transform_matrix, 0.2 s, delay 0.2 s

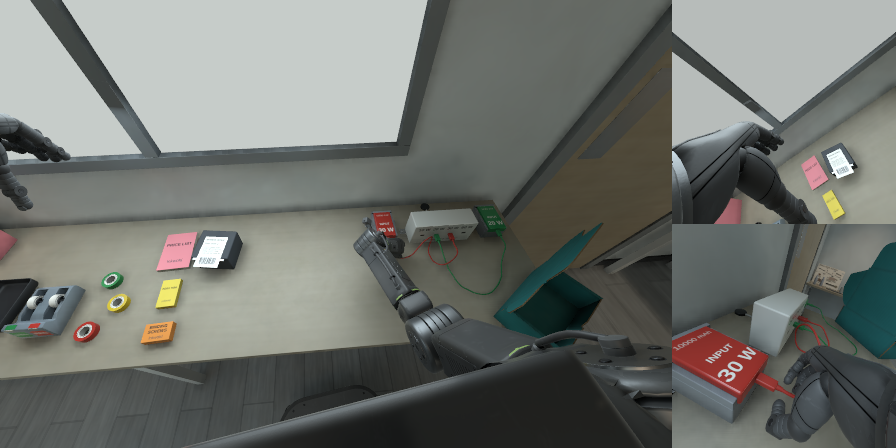R 546 -290 40, 39 -5 -92, -13 -99 0, 12, tips 14 22 90, 14 57 92, 5 36 62, -8 34 55, -18 33 49. L 467 326 540, 0 0 -100, -100 0 0, 81, tips 13 10 103, 18 -89 104, 3 -90 105, -11 -90 102, -24 -88 86. Base. Head -12 52. Camera 127 -14 772, 60 -13 -79, -21 -98 0
right matrix: 0.910 -0.128 0.394 0.546 -0.117 -0.992 -0.052 -0.290 0.397 0.001 -0.918 0.040; gripper: 0.012; thumb: 0.014 0.022 0.090; index: 0.014 0.057 0.092; middle: 0.005 0.036 0.062; ring: -0.008 0.034 0.055; little: -0.018 0.033 0.049
left matrix: 0.000 -1.000 -0.002 0.467 -1.000 0.000 -0.002 0.326 0.002 0.002 -1.000 0.540; gripper: 0.081; thumb: 0.013 0.010 0.103; index: 0.018 -0.089 0.104; middle: 0.003 -0.090 0.105; ring: -0.011 -0.090 0.102; little: -0.024 -0.088 0.086
base: 0.000 0.000 0.000
head: -0.208 0.908

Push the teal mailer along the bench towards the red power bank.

right matrix: 0.918 -0.115 0.379 0.536 -0.110 -0.993 -0.037 -0.287 0.381 -0.008 -0.925 0.056; gripper: 0.022; thumb: 0.013 0.013 0.091; index: 0.013 0.066 0.092; ring: -0.008 0.034 0.054
left matrix: 0.000 -1.000 -0.003 0.467 -1.000 0.000 -0.001 0.326 0.001 0.003 -1.000 0.539
head: -0.210 0.909
